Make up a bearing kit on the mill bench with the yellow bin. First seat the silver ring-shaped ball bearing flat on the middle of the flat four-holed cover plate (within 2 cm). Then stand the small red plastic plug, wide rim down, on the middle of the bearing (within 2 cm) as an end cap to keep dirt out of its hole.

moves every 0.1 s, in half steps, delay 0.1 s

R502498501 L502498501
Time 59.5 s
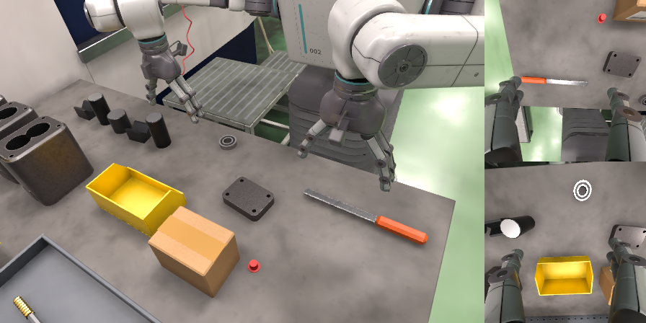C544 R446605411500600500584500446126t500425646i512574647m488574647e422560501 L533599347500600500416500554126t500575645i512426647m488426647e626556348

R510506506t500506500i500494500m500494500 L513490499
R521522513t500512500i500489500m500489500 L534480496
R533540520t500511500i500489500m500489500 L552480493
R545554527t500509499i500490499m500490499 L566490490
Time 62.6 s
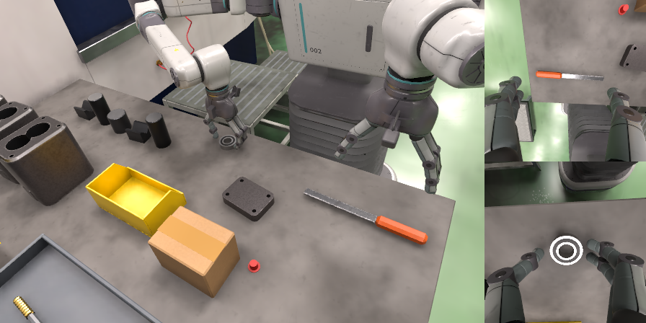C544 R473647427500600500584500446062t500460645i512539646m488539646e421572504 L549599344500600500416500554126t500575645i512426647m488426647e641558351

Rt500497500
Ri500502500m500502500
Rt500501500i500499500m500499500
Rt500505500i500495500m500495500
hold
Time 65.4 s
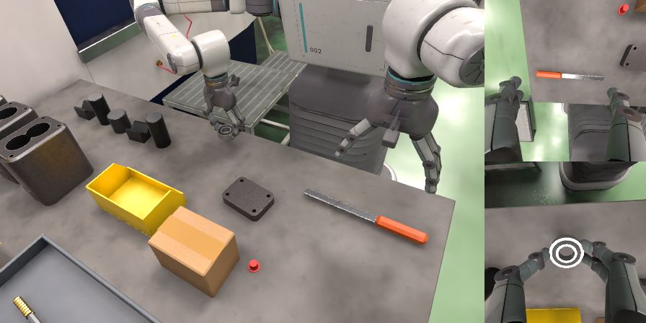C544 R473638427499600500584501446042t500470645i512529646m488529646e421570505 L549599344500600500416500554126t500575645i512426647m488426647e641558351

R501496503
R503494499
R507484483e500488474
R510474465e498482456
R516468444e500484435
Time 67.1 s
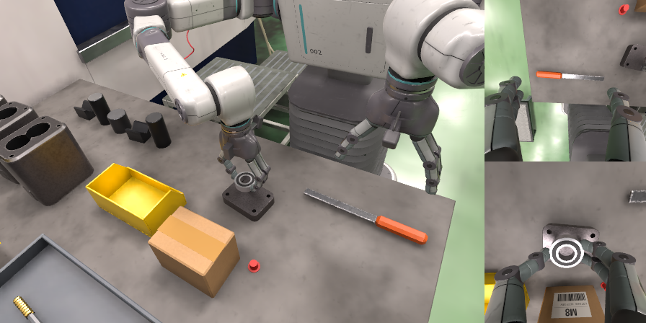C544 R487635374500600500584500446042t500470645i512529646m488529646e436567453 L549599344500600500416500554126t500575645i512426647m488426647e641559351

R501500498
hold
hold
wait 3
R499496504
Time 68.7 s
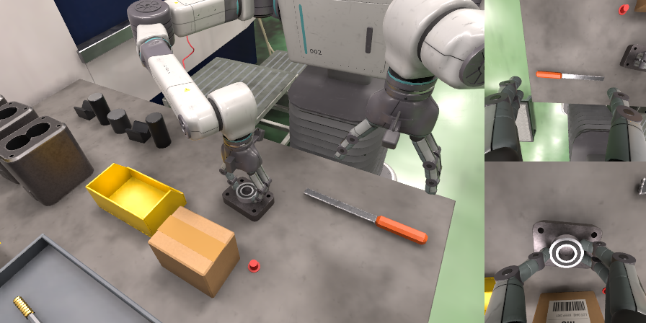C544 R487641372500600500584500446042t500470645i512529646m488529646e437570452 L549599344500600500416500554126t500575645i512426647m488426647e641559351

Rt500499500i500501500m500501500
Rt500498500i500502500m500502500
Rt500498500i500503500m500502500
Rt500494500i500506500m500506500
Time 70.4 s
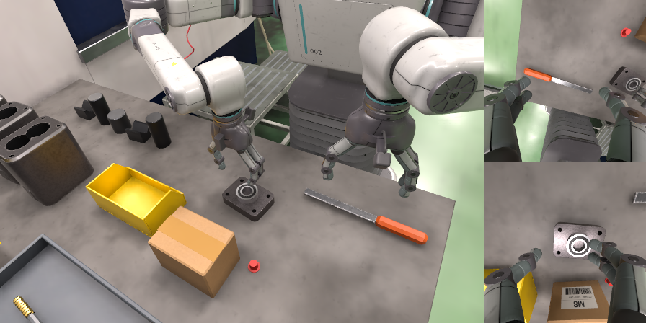C544 R481629380500600500584500446072t500455645i512544646m488544646e433564458 L540605342500600502404499527103t500561646i512441647m488441647e635559349

R444438577 L445536491502460501500t500495500i500511500m500511500
R445438573 L448532490501462503500t500494500i500511500m500511500
R445436573 L448532490501462503500t500492500i500511500m500511500
R447436574 L448532490500462500500t500492500i500511500m500511500
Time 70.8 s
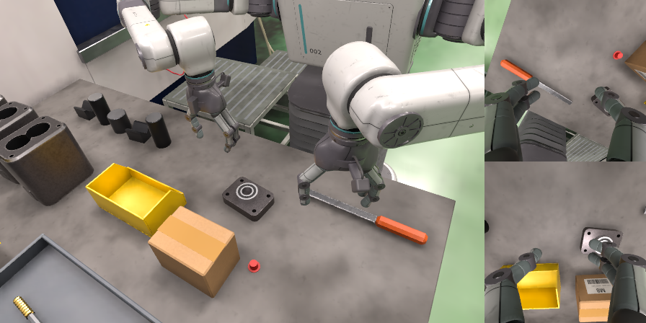C544 R469616396500600500584500446072t500455645i512544646m488544646e426561477 L528613339499600503400499497083t500554646i512454647m488454647e624560347

R444446577 L448534490500462500500t500491500i500512500m500512500
R441458578 L451534489501462503500t500491500i500512500m500512500
R444480575e495506582 L449534488501462503500t500491500i500512500m500512500
R456500562 L451532489502462501500t500491500i500506500m500506500
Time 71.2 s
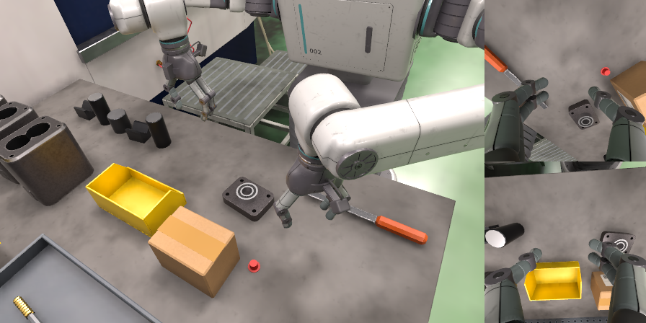C544 R456606412500600500584500446072t500455645i512544646m488544646e422561497 L517621337497600504405499469059t500544646i512468647m488468647e613563346

R467510545 L448532490502462501500t500489500i500505500m500505500
R479512530 L449536488501462503500t500488500
R492508514 L449534488499462502500t500497499i500504499m500504499
L451532489500462500500t500490497i500509498m500509498
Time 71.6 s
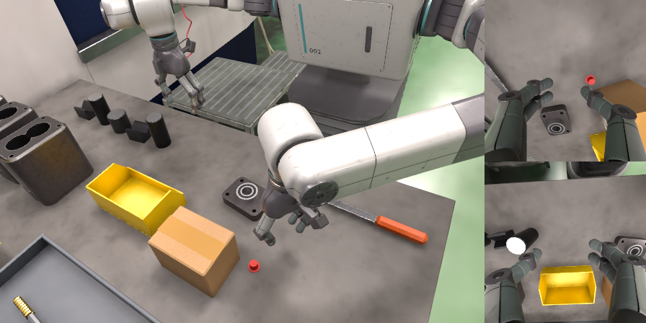C544 R449609421500600500584500446072t500455645i512544646m488544646e422563510 L505629334496600504418499443040t500531646i512474647m488474647e602567347

L451532489501462503500t500497499i500501499m500501499
R502496501 L452532490501462503500t500491498i500504499m500504499
L456530491500462500500t500500501i500495501m500495501
L464522492500464500500i500496501m500496501
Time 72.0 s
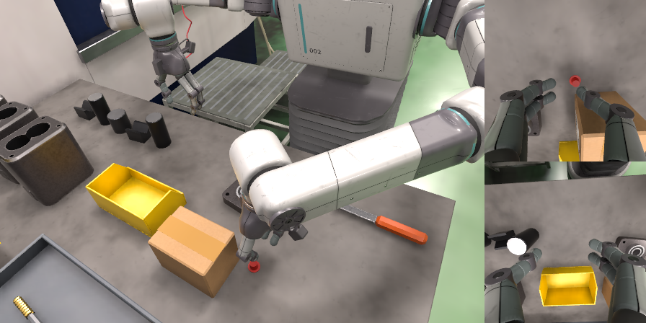C544 R449609421500600500584500446072t500455645i512544646m488544646e422563510 L493637332495600504438500421029t500525644i512478646m488478646e590571349

L474516494499478502500
L484510496
L492504499
hold
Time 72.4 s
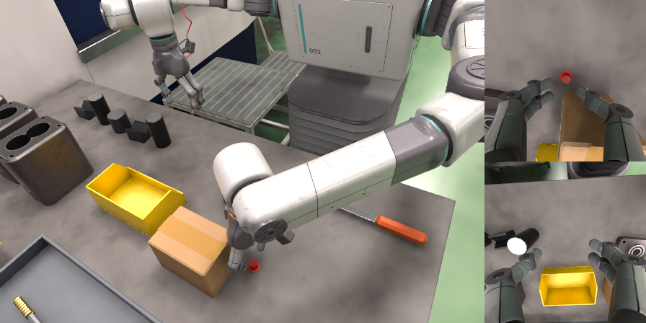C544 R449609421500600500584500446072t500455645i512544646m488544646e422563510 L488641330494600503449500414035t500526645i512474647m488474647e583573352

hold
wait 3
R504496500 L504496500
hold
R504498500
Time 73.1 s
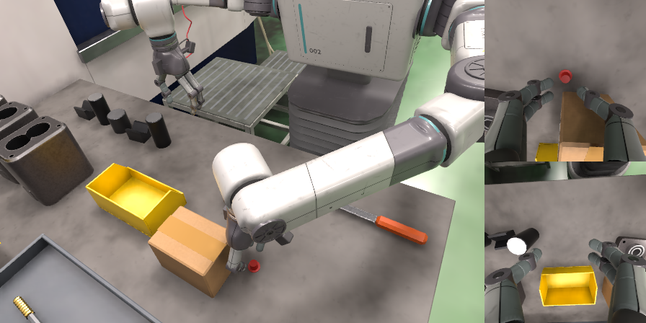C544 R449609421500600500584500446072t500455645i512544646m488544646e422563510 L488641330494600503449499414035t500526645i512474647m488474647e583573352

hold
hold
L504508501502500501500t500498500i500503500m500503500
L504518500i500501500m500501500
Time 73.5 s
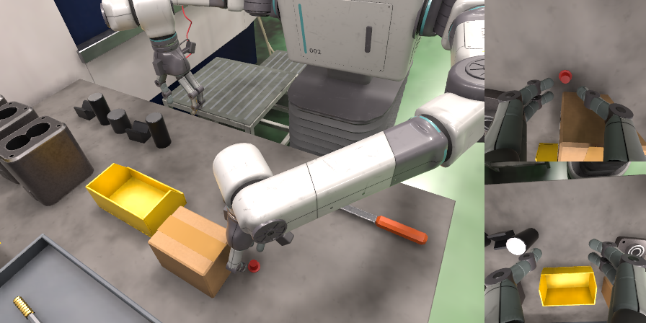C544 R450609421500600500584500446072t500455645i512544646m488544646e422563510 L488641330494600503449499414035t500526645i512474647m488474647e583573352

L504526500t500496499i500503499m500503499
L503526499t500497500i500503500m500503500
L503518499i500502500m500502500
L504510501t500500501
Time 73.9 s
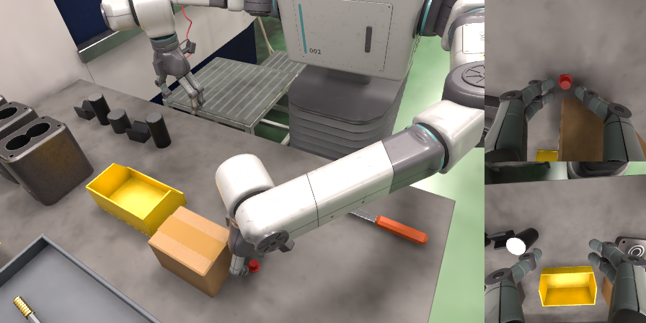C544 R450609421500600500584500446072t500455645i512544646m488544646e422563510 L488646330494600504449500414029t500523645i512477646m488477646e582576352

Lt500499500i500501500m500501500
Lt500496499i500503499m500503499
Lt500499500i500501500m500501500
L502498501t500496500i500504500m500504500
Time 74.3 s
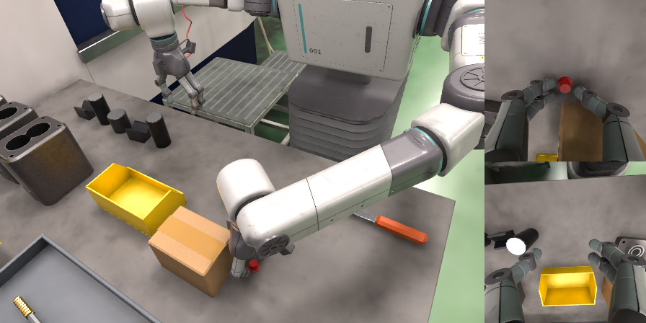C544 R450609421500600500584500446072t500455645i512544646m488544646e422563510 L488648330494600504449500414026t500522645i512479646m488479646e582577352

Lt500497501
Lt500496500i500504500m500504500
Lt500496500i500504500m500504500
Lt500495500i500504500m500504500
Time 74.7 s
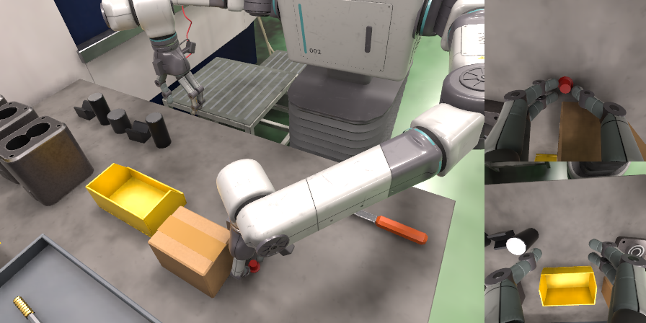C544 R450609421500600500584500446072t500455645i512544646m488544646e422563510 L488648330494600504449500414019t500518645i512482646m488482646e582577352

Lt500501500i500499500m500504500
Lt500501500m500504500
Lm500504501
Lm500504500
